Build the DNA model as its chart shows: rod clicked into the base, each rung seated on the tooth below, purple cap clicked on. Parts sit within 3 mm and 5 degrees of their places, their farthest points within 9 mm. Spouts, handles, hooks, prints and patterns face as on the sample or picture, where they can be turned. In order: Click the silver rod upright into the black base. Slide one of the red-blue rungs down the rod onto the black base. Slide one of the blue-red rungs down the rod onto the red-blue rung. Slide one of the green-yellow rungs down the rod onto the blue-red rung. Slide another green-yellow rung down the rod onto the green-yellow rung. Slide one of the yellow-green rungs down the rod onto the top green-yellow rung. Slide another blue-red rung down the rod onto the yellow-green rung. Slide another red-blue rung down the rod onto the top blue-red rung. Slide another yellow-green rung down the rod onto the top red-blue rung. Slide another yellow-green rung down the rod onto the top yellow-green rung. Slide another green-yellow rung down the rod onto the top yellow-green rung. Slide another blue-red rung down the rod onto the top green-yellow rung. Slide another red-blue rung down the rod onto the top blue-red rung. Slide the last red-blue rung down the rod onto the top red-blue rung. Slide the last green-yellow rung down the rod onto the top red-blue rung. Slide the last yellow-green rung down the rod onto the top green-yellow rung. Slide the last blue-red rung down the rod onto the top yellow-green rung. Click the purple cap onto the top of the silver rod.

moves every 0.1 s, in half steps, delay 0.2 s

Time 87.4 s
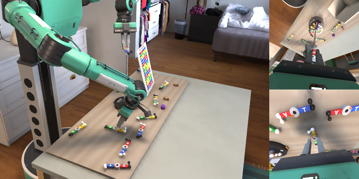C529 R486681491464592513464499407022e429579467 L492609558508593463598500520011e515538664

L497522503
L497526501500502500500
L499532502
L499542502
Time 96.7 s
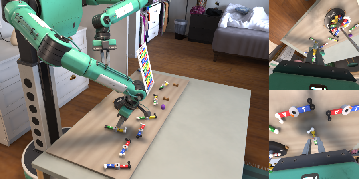C529 R486681491464592513464499407022e429579467 L472620533514593465593500536011e514552629

L540442559500464500500
L543452558500464500500
L544466560500466500500
L542486559503470499500e507490555
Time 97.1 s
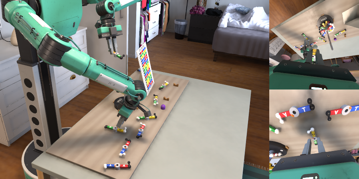C529 R486681491464592513464499407022e429579467 L481608545522592469581500559011e515544640

L538504553503474499500e504498545
L527514538500482500500e502506531
L513518521500492500500
L503510508
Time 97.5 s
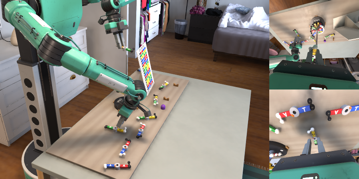C529 R486681491464592513464499407022e429579467 L489608556528593474568500573011e516543650

hold
hold
L497500501500498500500
hold
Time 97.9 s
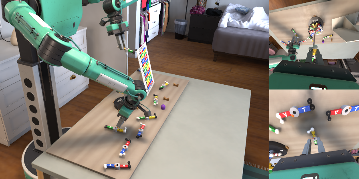C529 R486681491464592513464499407022e429579467 L489609556528593475568500574011e516544651

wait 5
L497498501
hold
hold
hold
R497508501 L497506503498502499500
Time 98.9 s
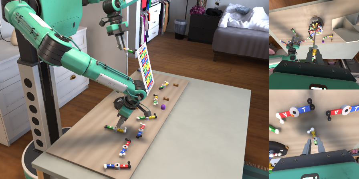C529 R486681491464592513464499407022e429579467 L489610556528593475567500574011e516544650

R497518501 L497514503
R497530501499500497500 L499520502
R499534502 L499522502
R497530501 L497530501
R499520502 L497538501
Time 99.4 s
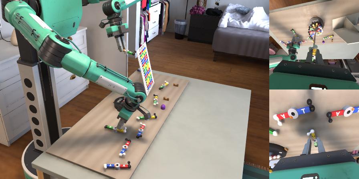C529 R486686491465593513464499407022e429583468 L489613556528592474568500574011e517547650

L499556502e501534492
R497500501500500500479e508502508 L499572502e501542494
L497584501e502554490
Re504500506 L497588501e501558492
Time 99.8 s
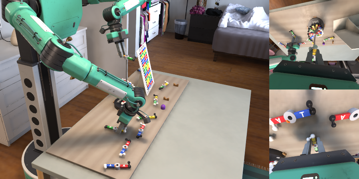C529 R486690491465593513464500407022e429585469 L489621556528592474568500574011e517552649

L498592504e499560493
R499496502 L498588504e497556492
R499486502 L499574502
R499472502 L497554501
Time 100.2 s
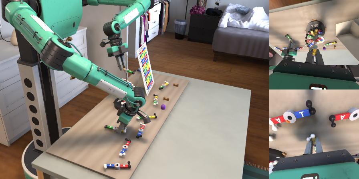C529 R486690491465593513464500407012e430584469 L489640556528592474568500574011e517563647

R498450504500504500500 L497534501
R497432507500510500500e495460482 L497520503
R498426514500520500500
R497430523500530500500 L499500502500500500510
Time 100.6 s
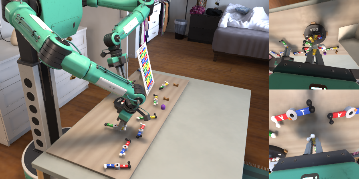C529 R486682492465593514462500408012e428579466 L489653556528592474568500574011e516572646

R499436528500536500500
R499444528502538501500
R499450528502540501500e486474487
R499454528500538500500
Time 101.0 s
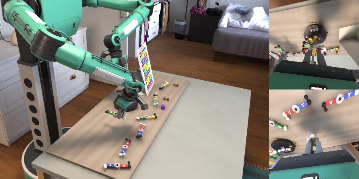C529 R486669496470593521442499418012e423571461 L489654556528592474568500574021e516572646

R499452528500538500500 L498488504
R499456528502540501500 L496476505
R500454526500540500500 L498458504
R502454527500538500500 L499450508
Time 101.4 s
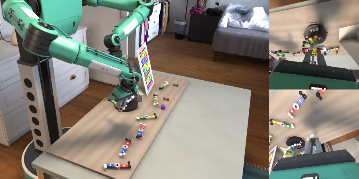C529 R486659502477593529422500438012e419566457 L489653556528592474568500574021e516571646

R499454528500538500500e487474490 L501452529e505464528
R501456529500538500500 L505466554
R501454529500540500500 L510478583
R500454526502538501500 L515488602
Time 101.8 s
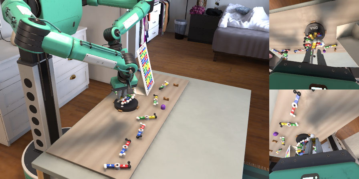C529 R486651506485593534409500460012e415562455 L489644558528592474568500573021e517566649

R500454526502538501500e487472494 L515494611504500502500e491480616
R500456526500538500500 L514496613505498504500e482480617
R500454524500540500500 L514498613508496508500e475480618
R500454524500540500500 L514500615509496510500e466484620
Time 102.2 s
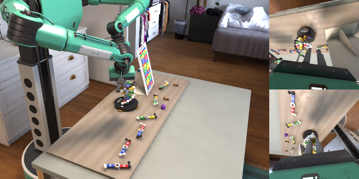C529 R487641512496593537400500491012e411554452 L492641581527593475568500574021e515561676

R500454524500538500500e497480501 L512498614512496512500e457482614
R499456523500538500500e494474499 L512498614514494513500e449482609
R499456522502538501500e493468501 L511500616515494515500e444486609
R499454522502538501500 L513500612514494517500e439486600
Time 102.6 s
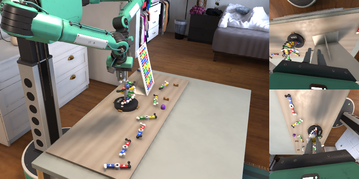C529 R487633516506593536401500516012e408549452 L495641602522596481566500575021e509558696

R499456523500538500500 L515504611515492520500
R500456524500540500500 L520510611517492521500
R499458522500538500500 L527522605517494521500
R500458520500538500500 L536532598519492521500
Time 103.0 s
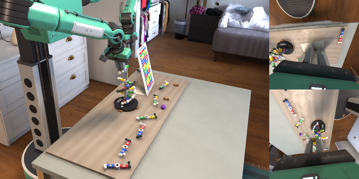C529 R487622521517593533411500546012e406539452 L498642629508599493562501579021e492556722

R499460522500540500500 L545546587518492523500
R498464525500540500500 L552558572518492523500e511508490
R497468527500538500500 L557568555517492521500e532514470
R498472530502538501500e518458525 L561574541515494520500e541528456
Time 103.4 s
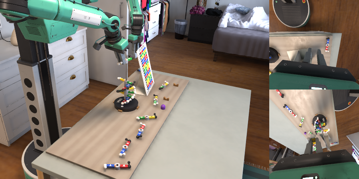C529 R488615526525593527426500567012e406534454 L505648647494600503558501582021e487558728

R498476530502538501500e523458527 L560578532514494519500e546534448
R497478533500540500500 L555580528512494518500e548532438
R493484536500540500500 L548574521510494513500
R495488537500540500500 L537564516507496509500
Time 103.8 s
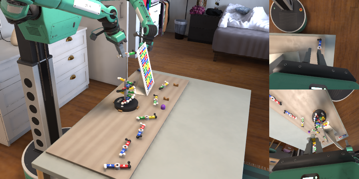C529 R488608533532593518450500587012e411522460 L520667658476596515553501585021e497564717

R494494539500538500500 L520546509504498506500
R493498543500538500500 L507528503
R492500544501540498500 L502512501
R493502543501540498500
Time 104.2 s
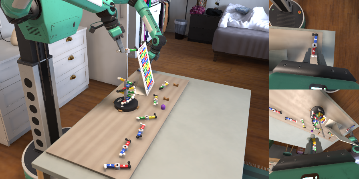C529 R488607541536593508477501597012e419517469 L527679661468593518551501586021e501570709

R494506539502534501500e546488550
R495510533502528501500 L498498499
R495512522500520500500
R494512513500512500500
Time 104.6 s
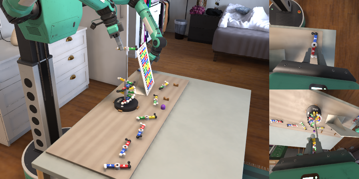C529 R487608550537593498503500600012e428514479 L527680661468593518551501586021e501571709

R496508505500506500500
hold
hold
hold
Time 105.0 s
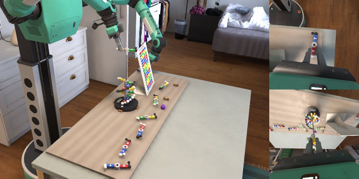C529 R487610552537593495512501599012e431514481 L527680661468593518551500586021e501571709

hold
hold
hold
R495498496 L497496497
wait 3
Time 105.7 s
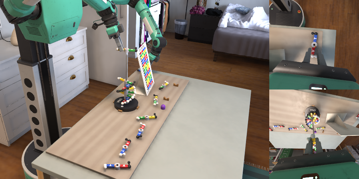C529 R487610552537593495512501599012e431514481 L527680661469593518551500586021e501570709

hold
R498506499
R501512498
R501518498
R499522497
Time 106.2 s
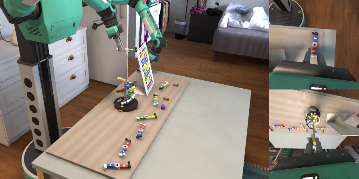C529 R487610552537593495512501599012e431514481 L527680661469593518551500586021e501570709

R496526498
R496530498501500498500
R496546498e520528504
R496560498e527536509
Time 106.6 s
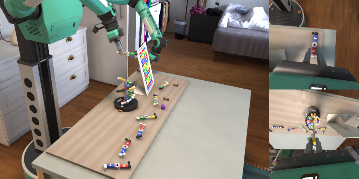C529 R487615552537593495511500599012e433518481 L527680661469593518551500586021e501570709

R496574498
R498584499
R496588498e533564510
R497584497
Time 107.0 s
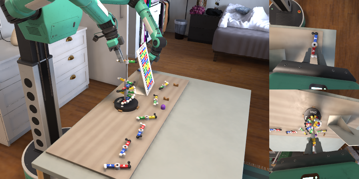C529 R487630552537593495511500599012e440529482 L527680661469593518551500586021e501570709

R496570498
R498554499
R498536499
R496518498
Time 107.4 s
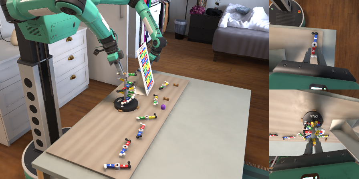C529 R487647552537593495511500599012e445541483 L527680661469593518551500586021e501571709

R497506497
R496502498500500500510
hold
R498500499
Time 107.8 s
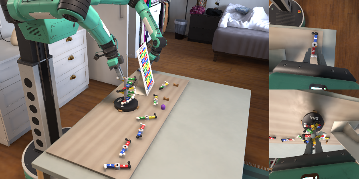C529 R487650552538593496511500599012e445543483 L527680661469593518551500586021e501571709

hold
hold
hold
R496496498
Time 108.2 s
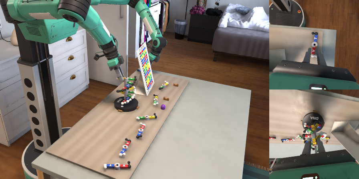C529 R487651552537593495511500599022e445543483 L527680661469593518551500586021e501571709

R496488498
R496478498
R496462498e493466501
R495450496
R491452481500498500500
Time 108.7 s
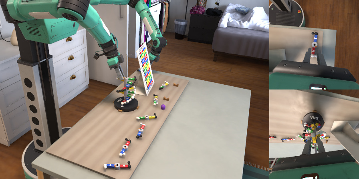C529 R487648552537593495511500599022e444539483 L527680661469593518551500586021e501571709

R485462459500494500500
R480474430500490500500e437488434
R479486413500488500500e418526408
R486502407500488500500e413546408
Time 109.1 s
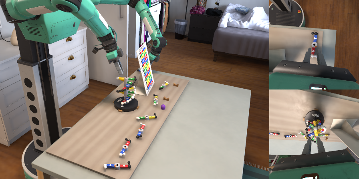C529 R486639548537593496509500600022e439533479 L527680661468593518551501586021e501571709

R499518412500486500500e423552426
R519538430500486500500e453556453
R541554450500486500500
R557568468500486500500e512562498
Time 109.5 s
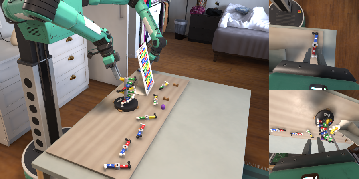C529 R483639529537593500500500600022e422541461 L527680661469593518551500586021e501571709

R564574482501486498500e528572512
R565576487501490498500e538566523
R566576487498492499500 Le506500492
R566576487
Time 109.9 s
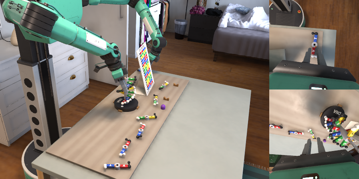C529 R495653522537593504489500599022e422553459 L527680661469593518551500586021e501570709

R564574488501498498500
R550572491
R534560493
R517544496
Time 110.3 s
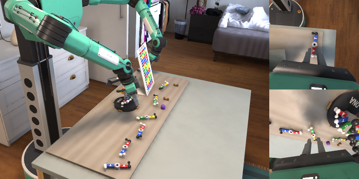C529 R510672518536593505485500599022e432567468 L527680661469593518551500586021e502570709

R507528499
R500512500498500499500
hold
hold
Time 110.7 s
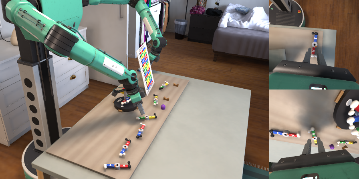C529 R514681518537593506485500599022e434572470 L527680661469593518551500586021e502570709

hold
hold
R498508499e506504507
R498520499e507510509
R496532500
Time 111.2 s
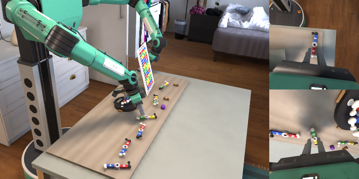C529 R514682518537593505485501599022e435573471 L527680661469593518551500586021e502570709

R496536500e499540508
R497530501e492542503
R497518497501500498500e493532501
R498508499e494516499
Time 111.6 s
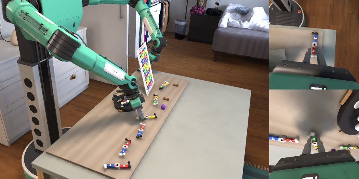C529 R514688518536593505485501599022e435577472 L527680661469593518551500586021e502570709

hold
hold
R498496499500500500479
hold
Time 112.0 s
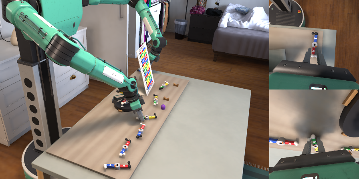C529 R514690518537593505485500599022e434581472 L527680661469593518551500586021e502570709

hold
hold
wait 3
R497488501
R496474500
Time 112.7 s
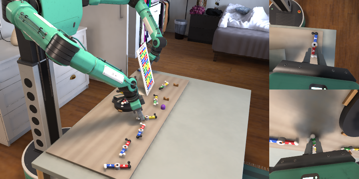C529 R514690518537593505485500599012e434581472 L527680661469593518551500586021e502570709

R495450502500498500500
R491430505
R486410513500494500500e493442482
R477400523500488500500e489434480
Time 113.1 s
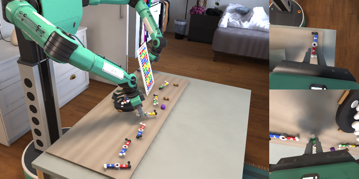C529 R514681518537593505484501599012e432576469 L527680661469593518551500586021e502570709

R473396528500484500500e486434481
R469398532502484501500e486434483
R469400532502484501500e486434487
R468398534500482500500
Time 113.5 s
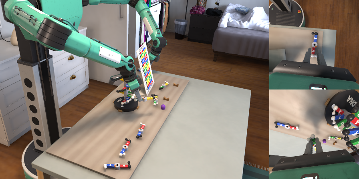C529 R510662523537593508476501597012e430565465 L527680661469593518551500586021e502570709

R468398534500482500500
R465398535500482500500
R465400535499484502500e486444498
R465398535499484502500e485440500
